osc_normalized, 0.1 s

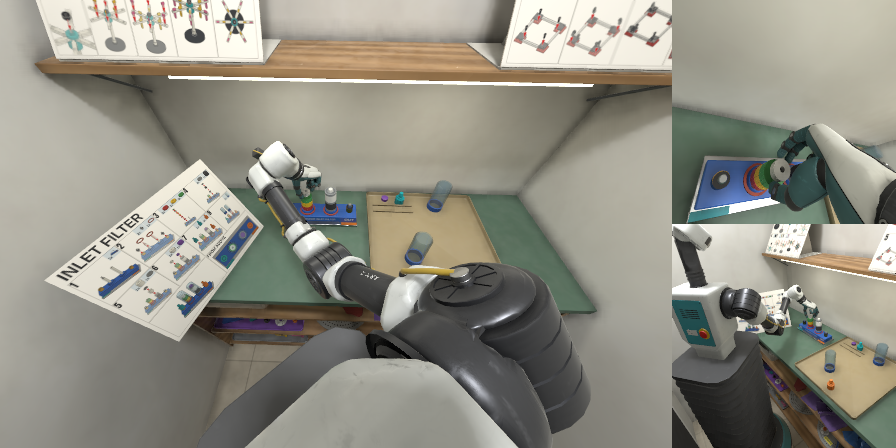R 583 -331 133, -1 1 -100, 36 -93 -1, 35, tips 15 22 124, 23 72 125, 6 71 125, -10 40 63, -22 40 56. Base. Head -38 50. Camera 60 -50 669, 49 -39 -77, -62 -79 1

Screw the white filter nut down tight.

[0.003, -0.003, 0.001, -0.006, -0.009, 0.326, 0.28, 0.000, 0.000, 0.000, 0.000, 0.000, 0.000, 0.000, 0.000, 0.000, 0.000, -0.011, 0.007, 0.000, 0.000, 0.000, 0.000, 0.000, 0.000, 0.000, 0.000]
